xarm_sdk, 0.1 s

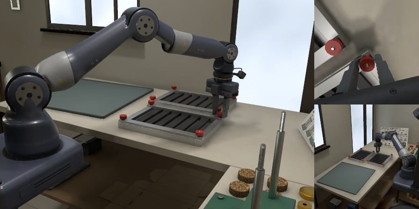R 588 -376 48, -1 0 -100, -31 -95 0, 32. Base. Camera -517 -711 445, 84 45 -31, 48 -88 1
arm.set_servo_cartesian([587.9, -376.0, 48.0, 179.9, 0.5, -18.3])
arm.set_gripper_position(250)
base.move(0.0, 0.0, 0.0)

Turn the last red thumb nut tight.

arm.set_servo_cartesian([588.3, -375.6, 48.3, 179.9, 0.5, 9.4])
base.move(0.0, 0.2, 0.0)
